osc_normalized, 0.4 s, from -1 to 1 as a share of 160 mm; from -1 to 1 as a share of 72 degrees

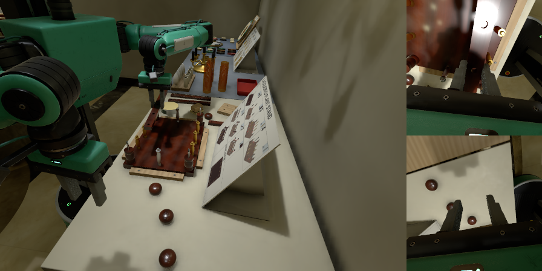R 567 -457 188, 0 0 -100, -99 -17 0, 43. L 432 -8 138, 0 0 -100, -94 -34 0, 26. Base. Camera 844 -610 514, -28 76 -58, 93 37 5

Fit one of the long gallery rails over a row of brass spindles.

[0.000, 0.000, 0.000, 0.000, 0.000, 0.000, 0.22, -0.127, -0.389, -0.061, 0.001, -0.002, -0.061, 1.00, 0.000, 0.000, 0.000]
